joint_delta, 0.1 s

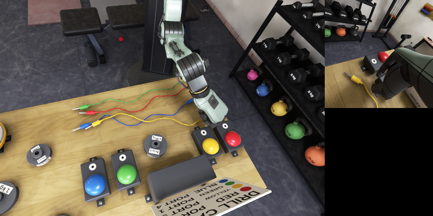R joints -12 34 85 30 -94 -37, 670 244 66, -8 5 -100, 51 86 0, 11, tips 20 35 148, 21 77 150, 8 52 90, -13 48 80. Torso joints 568. Base. Camera 1031 34 679, -52 4 -85, -12 99 12

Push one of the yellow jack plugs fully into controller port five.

R496479507521499518501t500500500i500501500m500500500r500500500 B500500500
